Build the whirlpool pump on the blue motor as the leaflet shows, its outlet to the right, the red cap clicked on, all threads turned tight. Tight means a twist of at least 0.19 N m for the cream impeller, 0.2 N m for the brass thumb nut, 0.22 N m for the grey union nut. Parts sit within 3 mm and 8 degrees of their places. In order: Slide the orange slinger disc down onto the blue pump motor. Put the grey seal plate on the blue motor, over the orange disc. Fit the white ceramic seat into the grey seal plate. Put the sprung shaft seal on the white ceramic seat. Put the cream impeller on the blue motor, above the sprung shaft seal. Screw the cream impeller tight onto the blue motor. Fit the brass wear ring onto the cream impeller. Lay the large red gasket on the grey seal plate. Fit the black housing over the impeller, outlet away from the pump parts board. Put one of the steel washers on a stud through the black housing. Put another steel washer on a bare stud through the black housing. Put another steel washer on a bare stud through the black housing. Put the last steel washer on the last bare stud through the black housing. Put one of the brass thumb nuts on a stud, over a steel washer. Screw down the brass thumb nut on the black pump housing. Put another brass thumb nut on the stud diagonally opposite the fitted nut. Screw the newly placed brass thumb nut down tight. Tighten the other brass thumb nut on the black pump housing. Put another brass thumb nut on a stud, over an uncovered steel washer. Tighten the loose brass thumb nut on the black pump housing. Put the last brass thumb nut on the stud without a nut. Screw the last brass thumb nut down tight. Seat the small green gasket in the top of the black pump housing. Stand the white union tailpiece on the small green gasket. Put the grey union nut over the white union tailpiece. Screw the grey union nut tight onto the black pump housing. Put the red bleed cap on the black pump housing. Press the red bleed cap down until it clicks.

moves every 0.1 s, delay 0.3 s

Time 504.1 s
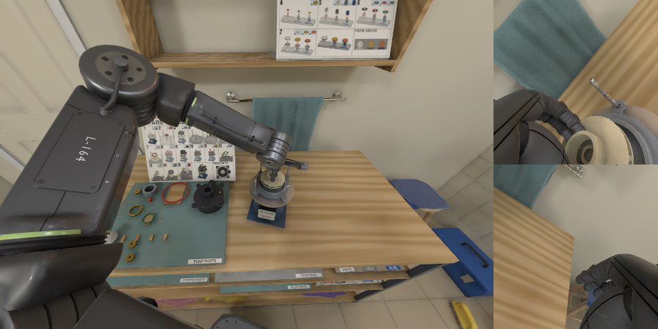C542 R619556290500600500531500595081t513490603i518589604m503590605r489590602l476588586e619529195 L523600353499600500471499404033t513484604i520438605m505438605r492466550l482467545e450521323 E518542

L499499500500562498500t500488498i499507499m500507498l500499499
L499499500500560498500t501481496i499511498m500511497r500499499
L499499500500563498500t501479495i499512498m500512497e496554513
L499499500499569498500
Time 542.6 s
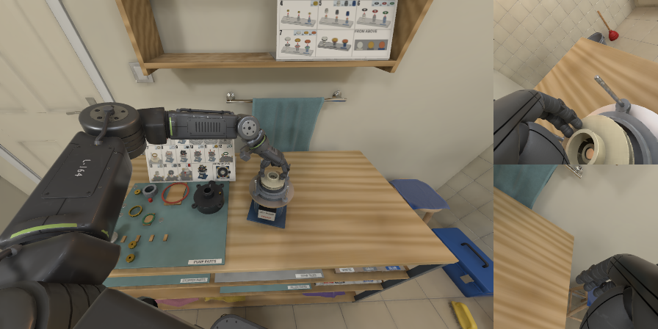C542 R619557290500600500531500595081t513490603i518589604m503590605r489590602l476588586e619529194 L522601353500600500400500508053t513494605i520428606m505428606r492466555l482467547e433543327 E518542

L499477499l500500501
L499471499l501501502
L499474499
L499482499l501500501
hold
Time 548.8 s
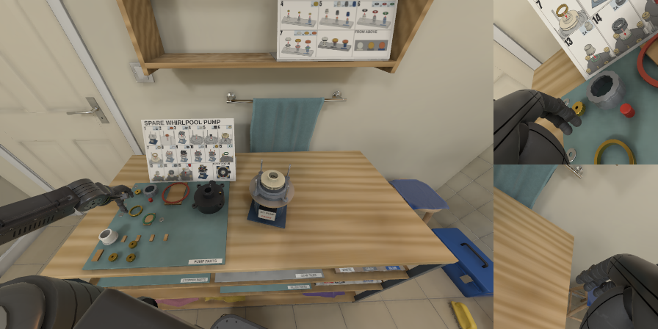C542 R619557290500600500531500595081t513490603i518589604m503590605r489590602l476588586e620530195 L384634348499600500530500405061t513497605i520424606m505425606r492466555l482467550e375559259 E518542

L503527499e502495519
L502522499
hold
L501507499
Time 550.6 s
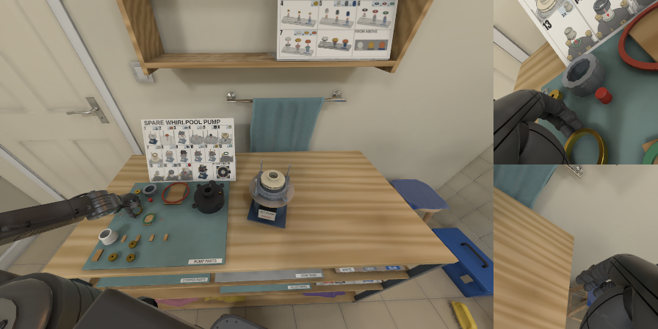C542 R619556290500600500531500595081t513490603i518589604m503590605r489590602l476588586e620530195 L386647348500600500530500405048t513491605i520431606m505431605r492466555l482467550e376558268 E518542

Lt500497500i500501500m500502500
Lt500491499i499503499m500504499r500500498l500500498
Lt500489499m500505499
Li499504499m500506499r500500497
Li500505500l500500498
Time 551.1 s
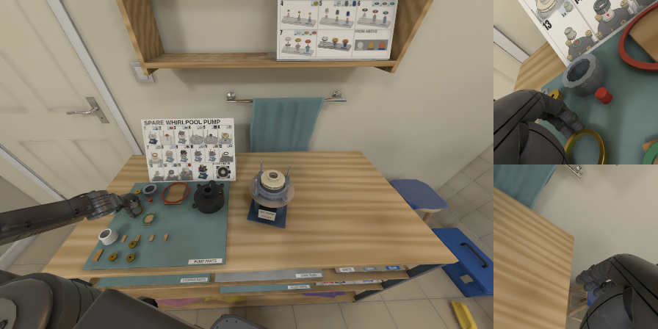C542 R619556290500600500531500595081t513490603i518589604m503590605r489590602l476588586e620530195 L386647348500600500530500405046t513491605i520433606m505432605r492466555l482467550e376558268 E518542

Lr500500498
Lr500500498l501500498
hold
Lr500500498l500499498
L500497499
L503486501500501499500
L509472505500502500500r500500498l500500498
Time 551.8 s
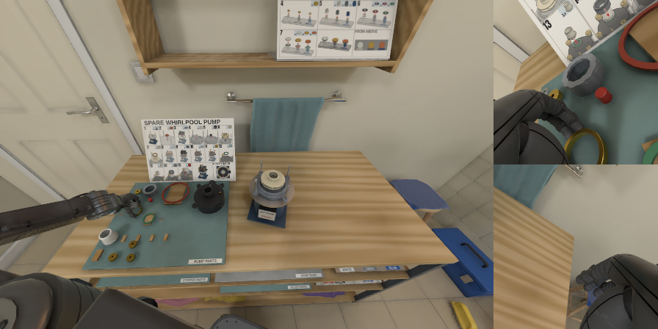C542 R619556290500600500531500595081t513490603i518589604m503590605r489590602l476588586e620530195 L386647348500600500530500405044t513490605i520434606m505433605r492466551l483467546e376558268 E518542

L521461514500505500500
L535455522500509500500
L546454528500512500500
L553455531500513500500t501490499r499499499l500499500
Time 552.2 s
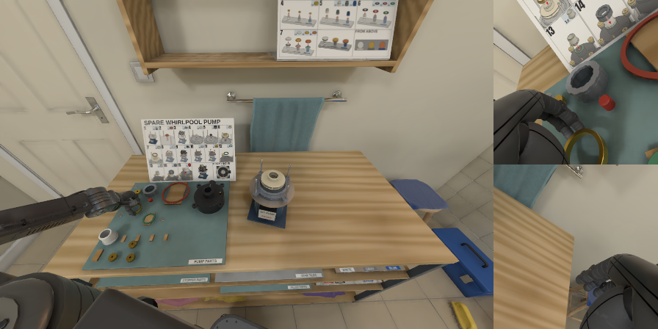C542 R619556290500600500531500595081t513490603i518589604m503590605r489590602l476588586e620530195 L387642349500600500529500404044t513490605i520434606m505433605r492466549l482466544e376558266 E518542

L557456530500514500500
L559457528500514499500
L562459526500515499500
L564460524500515500500r500499499
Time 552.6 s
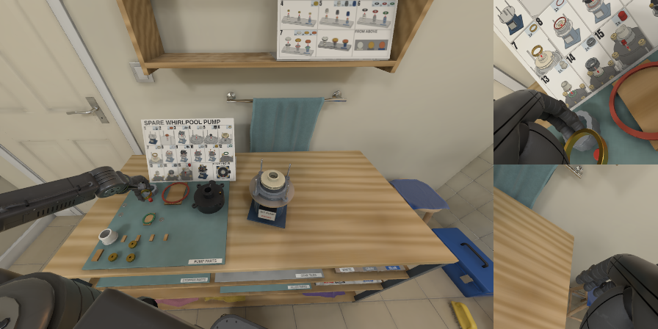C542 R619556290500600500531500595081t513490603i518589604m503590605r489590602l476588586e620530195 L400629358500600500518500402044t513490605i520434606m505433605r492466548l482466543e376557269 E518542

L566461521500515500500
L567463518500515500500
L569465515500515500500e520491540
Re500499500 L570466512500515499500e523488541
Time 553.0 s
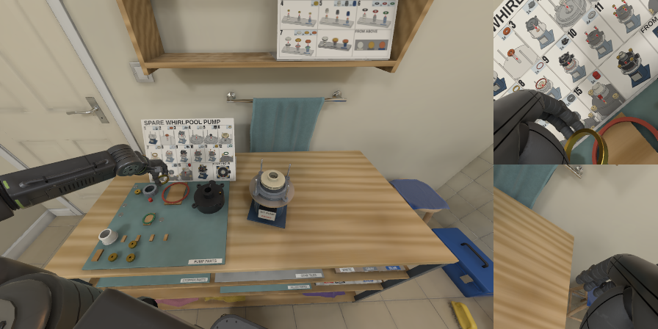C542 R619556290500600500531500595081t513490603i518589604m503590605r489590602l476588586e620530195 L419616366500600500502500400044t513490605i520434606m505433605r491465547l482465543e379556279 E518542

L572468509500515499500e525486541
L572470506501515499500e528486540
L573472502501515500500e530486539
L574474498500515500500e533484538
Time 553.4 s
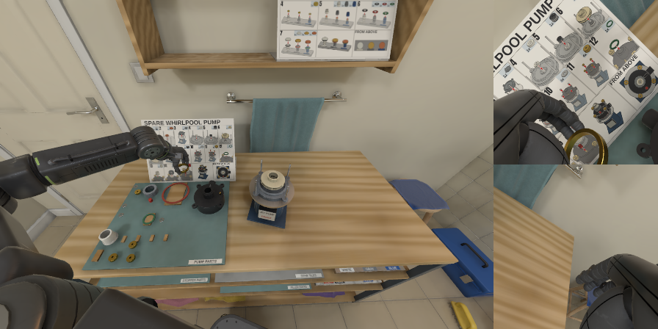C542 R619557290500600500531500595081t513490603i518589604m503590605r489590602l476588586e620530194 L440606371500600499486499401044t513490605i520434606m505433605r491464547l482465543e384554291 E518542

L575476495500516500500
L575478492500516500500
L575480488500516499500
L575482484500516499500
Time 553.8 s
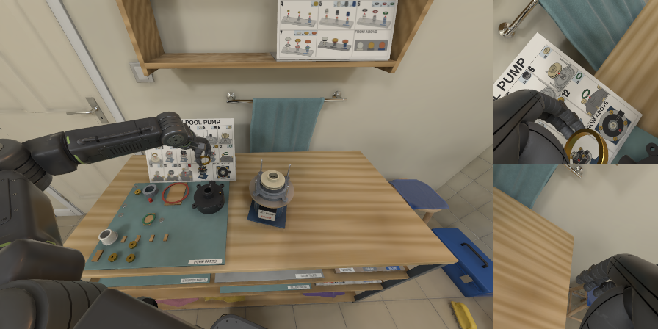C542 R619557290500600500531500595081t513490603i518589604m503590605r489590602l476588586e619530194 L463598372500600500471500404044t513490605i520434606m505433605r491464547l482465543e393549304 E518542

L574484480500516499500
L574486476500516499500e546489527
L572489472500516499500e547488524
L570491470500515499500e547487521
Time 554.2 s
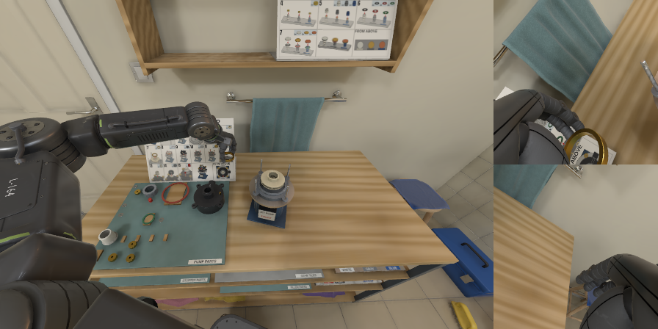C542 R619557290500600500531500595081t513490603i518589604m503590605r489590602l476588586e619529194 L486592369500600499455499411044t513490605i520434606m505433605r491464547l482465543e405545314 E518542

L564493469500514499500
L557496470501513500500
L544504475501510500500
L530511481500508499500
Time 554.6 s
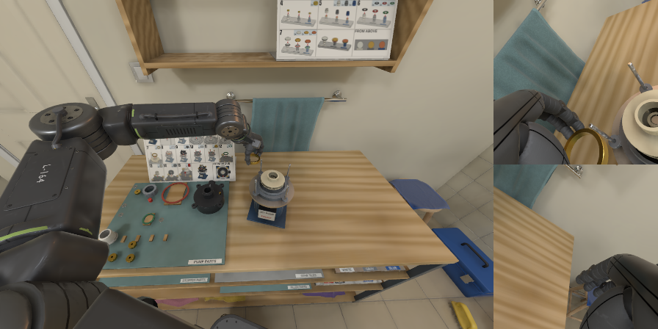C542 R619557290500600500531500595081t513490603i518589604m503590605r489590602l476588586e619529194 L508588361500600499441499419044t513490605i520434606m505433605r491464547l482465543e419541322 E518542

L516512488
L507508494
hold
hold
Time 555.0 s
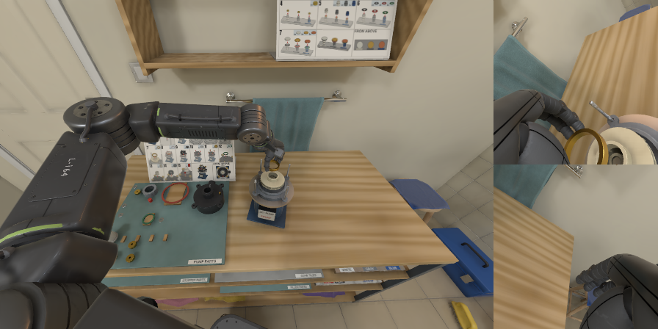C542 R619557290500600500531500595081t513490603i518589604m503590605r489590602l476588586e619529194 L522590354500600500432500426044t513490605i520434606m505433605r491464547l482465543e430540326 E518542

hold
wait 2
L498499499
L497499499
hold
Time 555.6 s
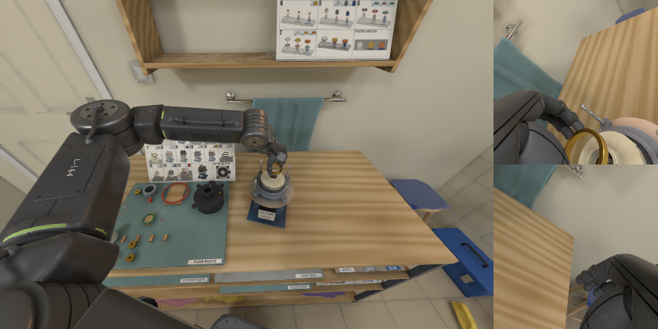C542 R619557290500600500531500595081t513490603i518589604m503590605r489590602l476588586e619530194 L523591353501600499431500427044t513490605i520434606m505433605r491464547l482465543e431542327 E518542

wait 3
L499501499
L499503499
L498505499
L498507499501500501500
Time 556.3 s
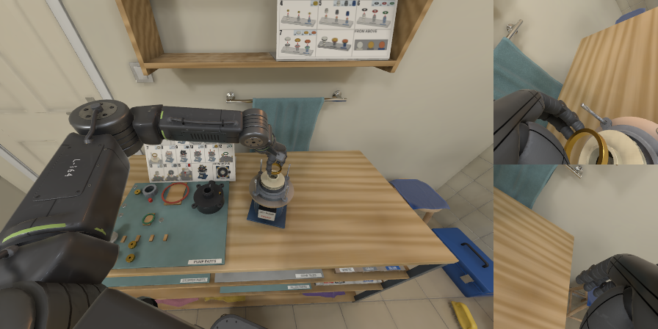C542 R619557290500600500531500595081t513490603i518589604m503590605r489590602l476588586e619530194 L523591353501600499431500427044t513490605i520434606m505433605r491464547l482465543e431542327 E518542

L498507499
L499508499
L499507499t499491499r500499500
L499507499
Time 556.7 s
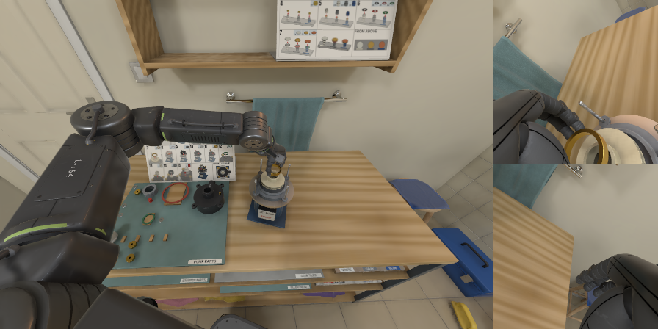C542 R619557290500600500531500595081t513490603i518589604m503590605r489590602l476588586e619530194 L523593353500600500431500427044t513490605i520434606m505433605r491464547l482465543e431542327 E518542

L499507499
L499507499
L499507499
L499505499
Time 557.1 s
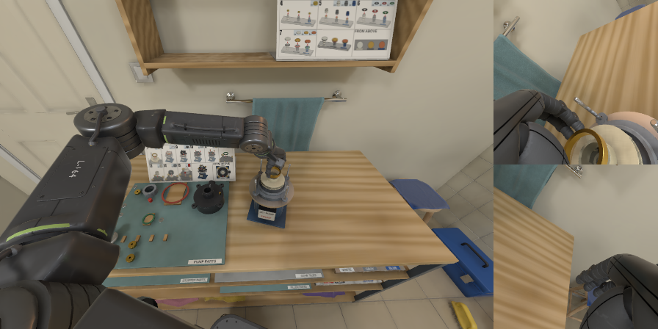C542 R619557290500600500531500595081t513490603i518589604m503590605r489590602l476588586e619530194 L523595352500600500431500427044t512490605i520434606m505433605r491464547l482465543e431543327 E518542

L499504499
hold
L498502499t501490499
L498502499
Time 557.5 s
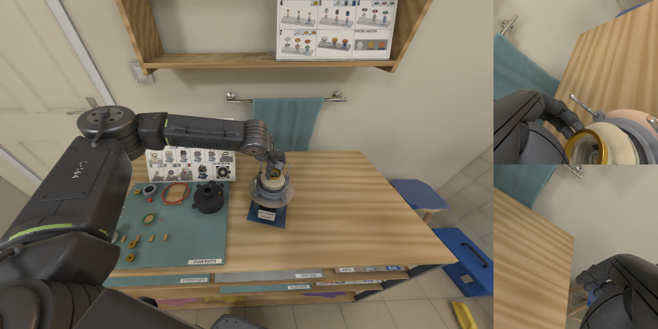C542 R619557290500600500531500595081t513490603i518589604m503590605r489590602l476588586e619530194 L523597352500600500431500427044t512490604i520434606m505433605r491464547l482465543e432545327 E518542

L498502499
L499502500
L499503500
L499503500
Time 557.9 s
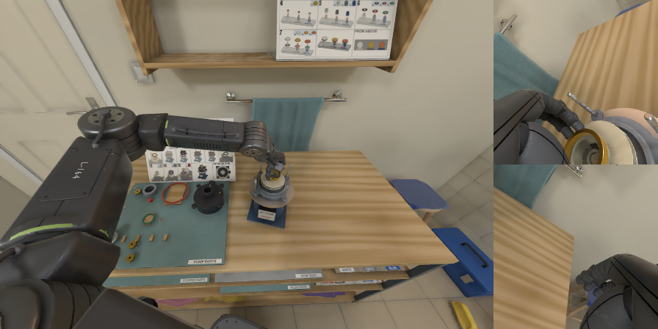C542 R619557290500600500531500595081t513490603i518589604m503590605r489590602l476588586e619530194 L523598352500600500431500427044t513490604i520434606m505433605r491464547l482465543e432545327 E518542

L499504499
L499504499
L499504499
L499504499
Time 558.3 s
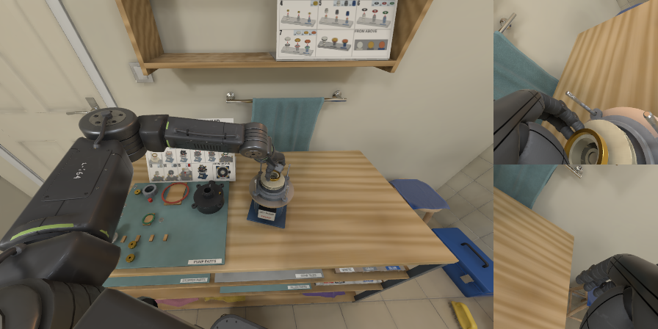C542 R619557290500600500531500595081t513490603i518589604m503590605r489590602l476588586e619530194 L523599352500600500431500427044t513490604i520434606m505433605r491464547l482465543e432546327 E518542

hold
L498502499
L498501499
hold
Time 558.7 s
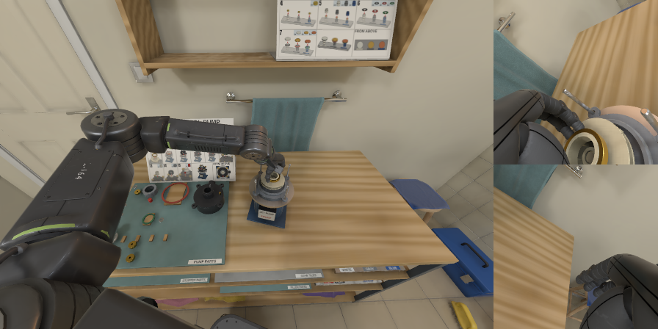C542 R619557290500600500531500595081t513490603i518589604m503590605r489590602l476588586e619530194 L523601352500600500431500427044t513490604i520434606m505433605r491464547l482465543e432547327 E518542

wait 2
Lt501495500i500502500m500503500
Lt501500500i500501500m500501500
Lt500501500i500499500m500499500
Lt499502500i500498500m500498500
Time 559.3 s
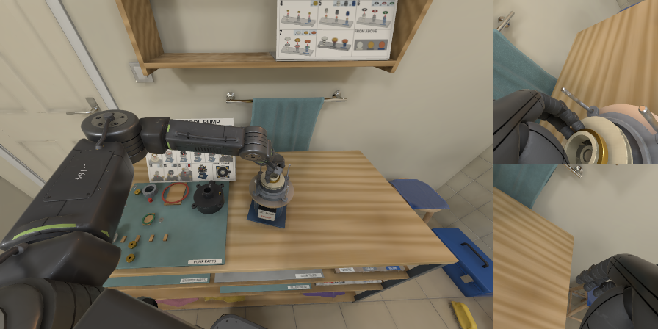C542 R619557290500600500531500595081t513490603i518589604m503590605r489590602l476588586e619530194 L523601352500600500431500427044t513490604i520434606m505433605r491464547l482465543e432547327 E518542

Lt499502500i500497500m500497500
Lt499503500i500497500m500497500
Lt500503500i500495500m500496500r500502502l500501502
Lr500501502l501502503
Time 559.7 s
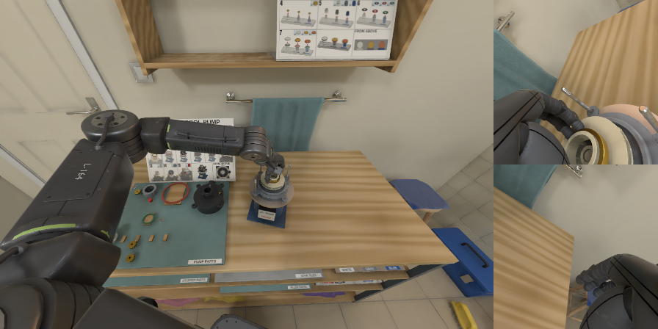C542 R619557290500600500531500595081t513490603i518589604m503590605r489590602l476588586e619530194 L523601352500600500431500427048t513492605i520432606m505431606r491464547l482465543e432547327 E518542

Lr500502506l500502505
Lr500500504l500501502
Lr500501502l500500502
Lr500500502l501500501
Ll501500503
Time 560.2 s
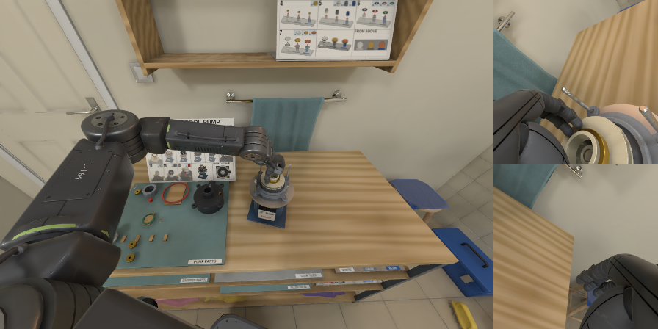C542 R619557290500600500531500595081t513490603i518589604m503590605r489590602l476588586e619530194 L523601352500600500431500427055t513495605i520427606m505427606r492465550l482467546e432547327 E518542

Ll500500501
L499495499r500500502l500500502
L499487499e500490499
L499478499
L499472499
L499473499
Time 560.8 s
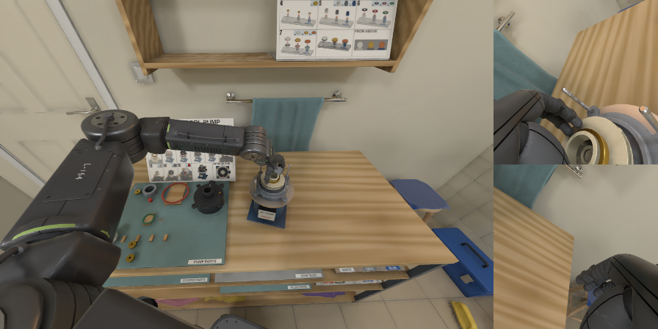C542 R619557290500600500531500595081t513490603i518589604m503590605r489590602l476588586e619530194 L523601352500600500431500427056t513495605i520427606m505427605r492466554l482467549e432547327 E518542

hold
hold
L499496500
hold
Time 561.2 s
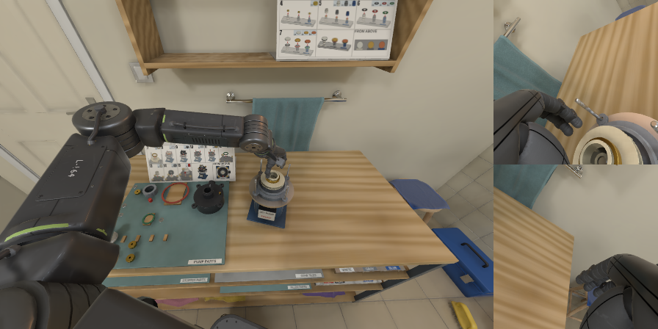C542 R619557290500600500531500595081t513490603i518589604m503590605r489590602l476588586e619530194 L523593352500600500432500427056t513495605i520427606m505427605r492466555l482467550e431543327 E518542

hold
hold
L493488503500501500500t500495500i500504500m500506500
L485478508500502500500t500489500i500510500m500511500
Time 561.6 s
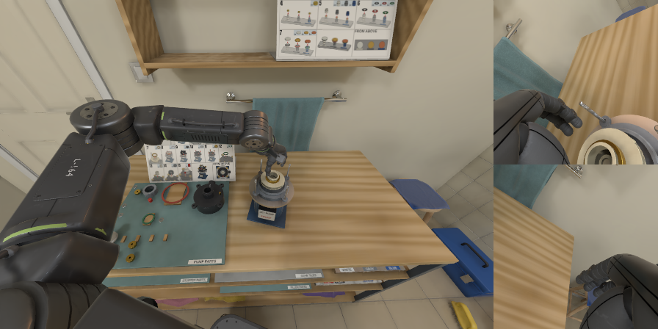C542 R619557290500600500531500595081t513490603i518589604m503590605r489590602l476588586e619530194 L523592352500600500431500427056t513495605i520427606m505427605r492466555l482467550e431542327 E518542

L468478519500505500500t500488500i500510500m500512500
L453487528500508500500t500489500i500511500m500512500
L440498533500510501500t500490500i500512500m500512500e456509484
L433505534500511501500t500490500i500507500m500506500e454512481
L430510532500511501500t500496500i499507500m500505500e456512479
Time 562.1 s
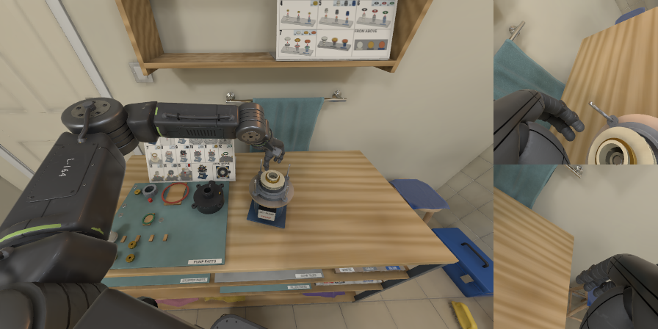C542 R619557290500600500531500595081t513490603i518589604m503590605r489590602l476588586e619530194 L519587355499600500430500428039t513487605i520435606m505436606r492466555l482467550e428540325 E518542

L428512529500510501500t500496500
L428515526500510500500t500493498i499507498m500506498l500500499
L427517522500510501500t499498500i500501500m500501500l501500500
L427520518499511501500
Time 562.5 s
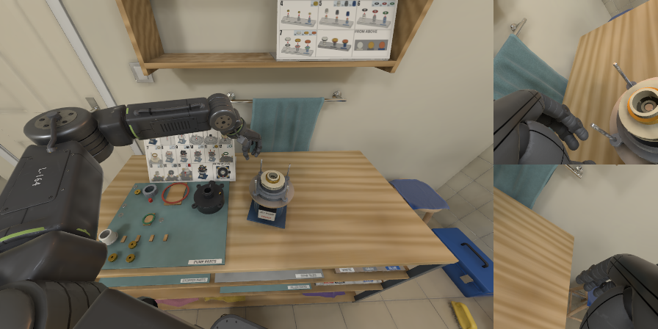C542 R619557290500600500531500595081t513490603i518589604m503590605r489590602l476588586e619530194 L501588365499600500423499437019t513476605i520445606m505446606r492466555l482467550e415544320 E518542

L426522515499511501500
L426524511500511501500t500501500i500499500m500499500
L427526508500510501500e478510478
L427528504500510501500
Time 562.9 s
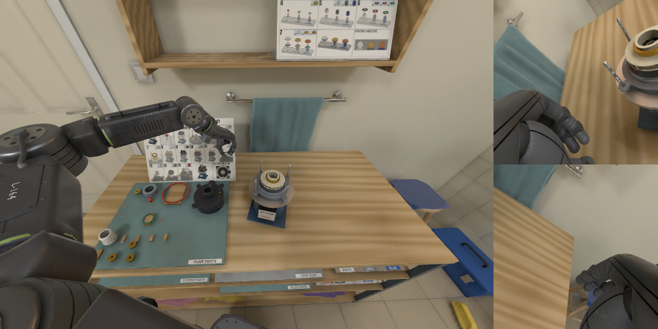C542 R619556290500600500531500595081t513490603i518589604m503590605r489590602l476588586e619530194 L479593373498600500416498445012t513473604i520448606m505449605r492466555l482467550e403549313 E518542

L428530501500510501500
L429532498500510501500
L430533496500510501500
L431535493499510501500
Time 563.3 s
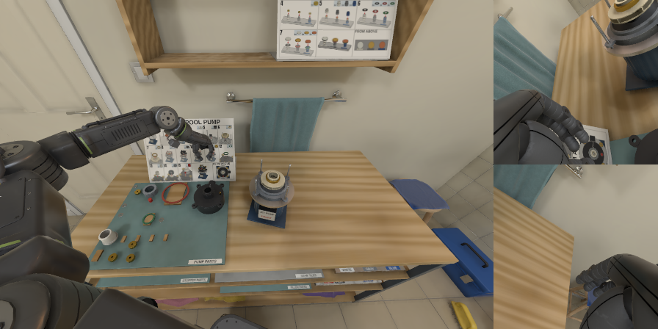C542 R619557290500600500531500595081t513490603i518589604m503590605r489590602l476588586e619530194 L457601376498600499411498455014t512474604i520447606m505448605r492466555l483467550e395553306 E518542

L433537490499510501500
L434538487499510501500
L437539484500509501500
L442537483500508502500
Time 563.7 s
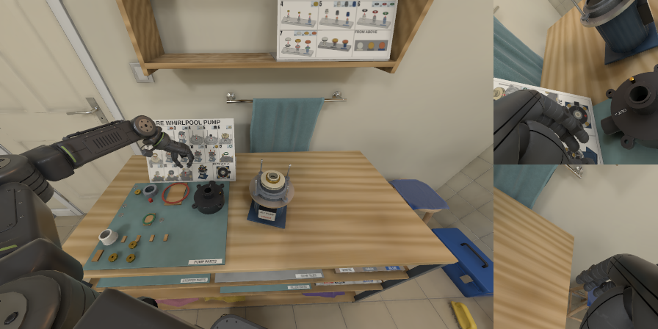C542 R619557290500600500531500595081t513490603i518589604m503590605r489590602l476588586e620530194 L435611376497600499406497465014t512474604i520447606m505448605r492466555l483467550e391556301 E518542

L450536484500507502500
L462533487500506501500
L475530491
L486521494
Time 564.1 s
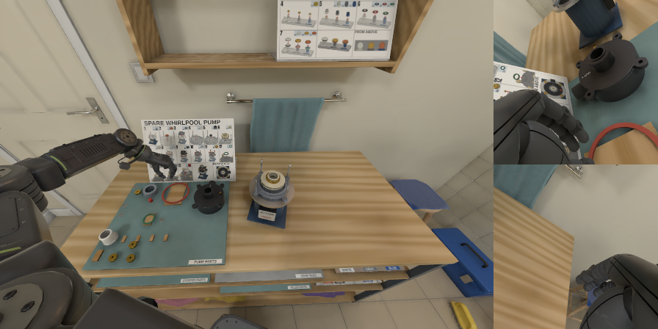C542 R619557290500600500531500595081t513490603i518589604m503590605r489590602l476588586e620530194 L416623372496600499403496474014t512474604i520447606m505448605r492466555l483467550e389560298 E518542

L494512497500501501500
L498504498
hold
hold
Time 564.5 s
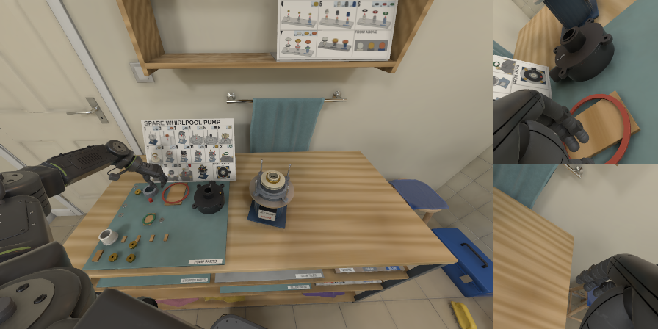C542 R619557290500600500531500595081t513490603i518589604m503590605r489590602l476588586e620530194 L406633368496600499402496479014t512474604i520447606m505448605r492466555l483467550e390563298 E518542

hold
hold
L501499499
L502499499
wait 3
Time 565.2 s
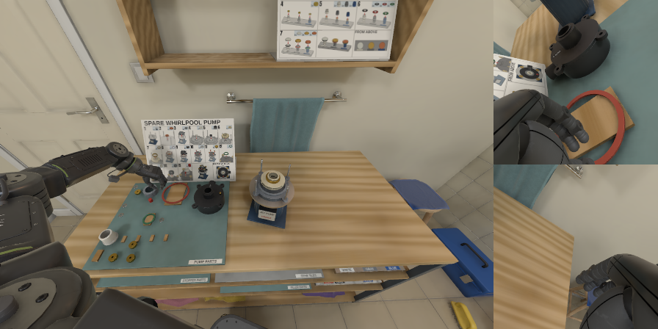C542 R619557290500600500531500595081t513490603i518589604m503590605r489590602l476588586e620530194 L405634368495600499402495480014t512474604i520447606m505448605r492466555l483467550e390563298 E518542

hold
L500509499500501500500
L500519500500503500500e509506510
L500528500
L499530501500503500500
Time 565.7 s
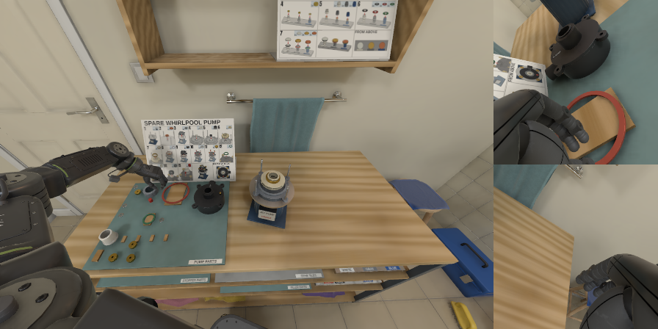C542 R619557290500600500531500595081t513490603i518589604m503590605r489590602l476588586e620530194 L406634368495600499402495480014t512474604i520447606m505448605r492466555l483467550e390563298 E518542

L499526501
L499521500
L500513499
hold
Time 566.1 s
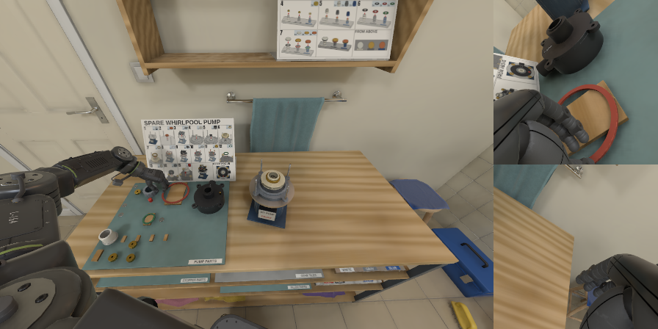C542 R619556290500600500531500595081t513490603i518589604m503590605r489590602l476588586e620530194 L406641369495600499402495482014t512474604i520447606m505448605r492466555l483467550e392565302 E518542

hold
hold
hold
Lt500495500i500506500m500505500
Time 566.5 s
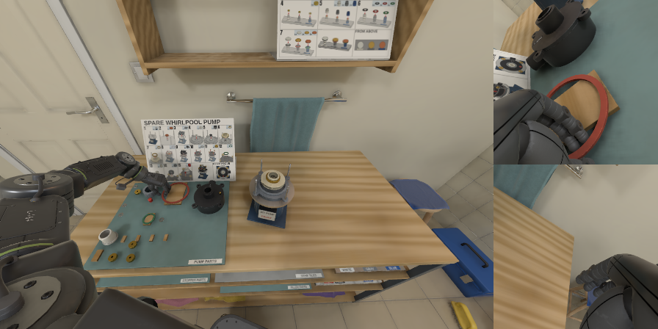C542 R619556290500600500531500595081t513490603i518589604m503590605r489590602l476588586e620530194 L406646369495600499401495483014t512474604i520447606m505448605r492466555l483467550e395568303 E518542

hold
Lt500495500i500506500m500505500
Lt500495500i500507500m500505500
Lt500501500i500502500m500506500
Lt500496499i500503499m500502499
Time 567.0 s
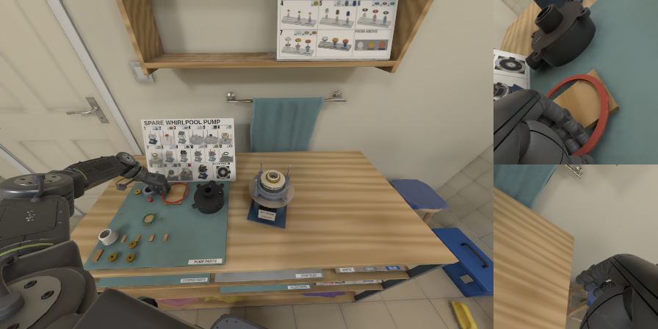C542 R619556290500600500531500595081t513490603i518589604m503590605r489590602l476588586e620530194 L406646369495600499402495483007t513471605i520452606m505452605r492466555l483467550e395568304 E518542

Lt501491497i499504498m499502498r500500498l500500498
Lt501488496i499502498
Lt502486496i500503498m500504498r500500497
Lt502488497l500500498
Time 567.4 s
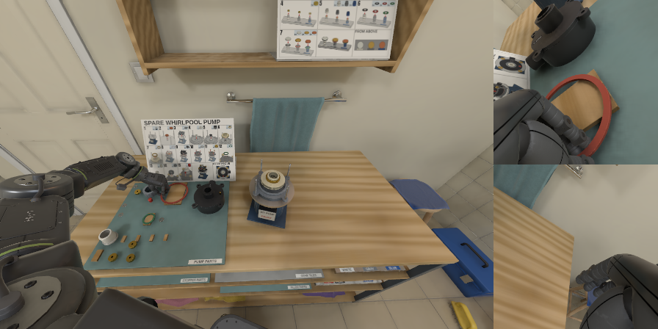C542 R619556290500600500531500595081t513490603i518589604m503590605r489590602l476588586e620530194 L406646369495600499402495483005t512472605i520456606m506455606r492466555l483467550e395568304 E518542

Lr500500498
hold
Lr500500498l501499498
hold
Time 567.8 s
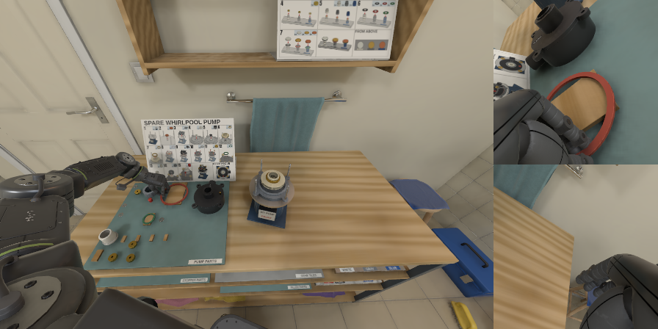C542 R619556290500600500531500595081t513490603i518589604m503590605r489590602l476588586e620530194 L405646369495600499402495483003t512471605i520457606m506454605r492466552l482467548e395568303 E518542

hold
L503485500r500499498l500500498
L508470501
L520455505501501500500
L534447507
